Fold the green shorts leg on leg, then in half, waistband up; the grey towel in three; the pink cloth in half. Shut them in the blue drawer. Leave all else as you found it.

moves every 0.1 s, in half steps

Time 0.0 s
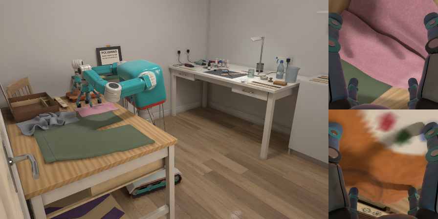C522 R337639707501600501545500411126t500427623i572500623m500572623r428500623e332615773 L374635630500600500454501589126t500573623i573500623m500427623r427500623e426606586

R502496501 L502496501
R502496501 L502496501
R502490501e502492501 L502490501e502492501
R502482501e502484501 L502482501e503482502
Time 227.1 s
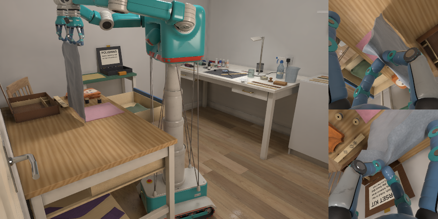C522 R356534618495600495424493435000t500493623i576500622m500506623r424500622e408509665 L387533575495600496424493435001t500508620i575500622m500494618r424500622e453488544

R536490507500510500500e487508538 L514480494500508500500
R541490508501510498500e487502544 L519478493500510500500
R544488507501510498500e489496543 L519476493501510498500
R543490509501510498500e490496539 L519478493501510498500
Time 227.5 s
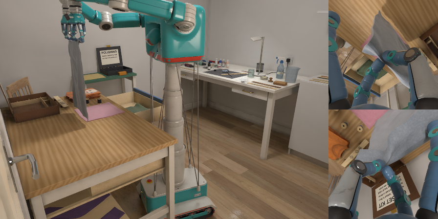C522 R364532619495600497420494441000t500493623i576500622m500506623r424500622e405510674 L390529573495600497420494440001t500508620i575500622m500494618r424500622e455486540

R538490507499508498500e493496531 L516478494501510498500
R529492507499506498500e495496524 L512484495501508498500
R522494504501506498500e497494516 L509488498
R514494502 L506492500500502500500
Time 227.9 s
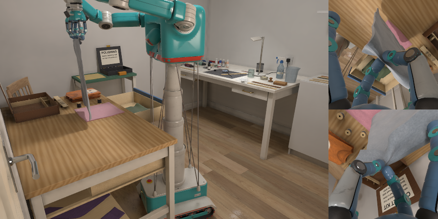C522 R369531620496600497417494445000t500493623i576500622m500506623r424500622e404509679 L392527573496600497417495444000t500508620i575500622m500494618r424500622e456485538

hold
hold
hold
hold
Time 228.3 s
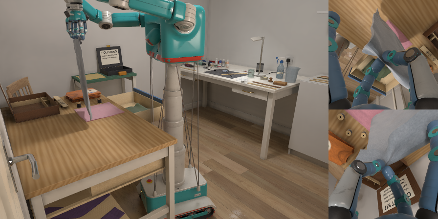C522 R370531620496600497417495445000t500493623i576500622m500506623r424500622e404509680 L392526572496600497417495445000t500508620i575500622m500494618r424500622e456484538

hold
L504496501
R502494501
hold
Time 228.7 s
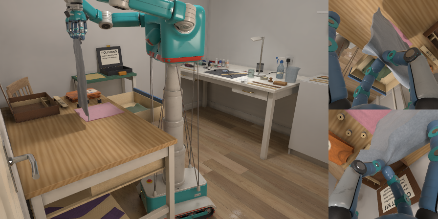C522 R370531620496600497417495445000t500493623i576500622m500506623r424500622e404509679 L392526573496600497417495445000t500508620i575500622m500494618r424500622e456484537

hold
hold
hold
B500500507
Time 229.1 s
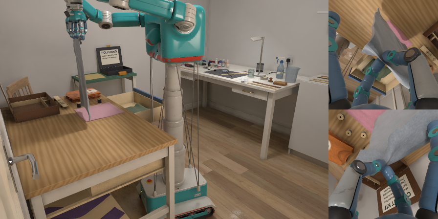C522 R370531620496600497417495445000t500493623i576500622m500506623r424500622e404508679 L392526572496600497417495445000t500508620i575500622m500494618r424500622e456484538

B500500521
R504498499 L504498499 B500500539
B500501552
R503496497 L504498495 B500503561
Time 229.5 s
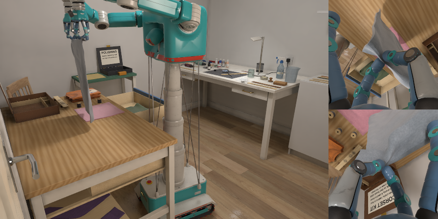C522 R372531604496600496424495435000t500493623i576500622m500506623r424500622e399509669 L400526560496600496424495435000t500508620i575500622m500494618r424500622e465484533

R499498497 B500505566
B500508568
R503496499 B500510564
B500513555
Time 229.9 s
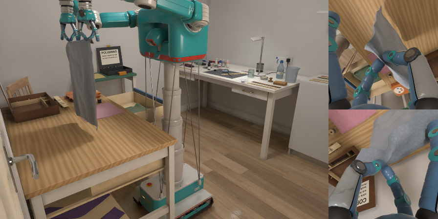C522 R378531578497600496438495421000t500493623i576500622m500506623r424500622e392508647 L415527540497600496439495421000t500508620i575500622m500494618r424500622e484485527

B500516543
L500496503 B500518530
R498496503m500468471 B499519516
R501496506 L502494504
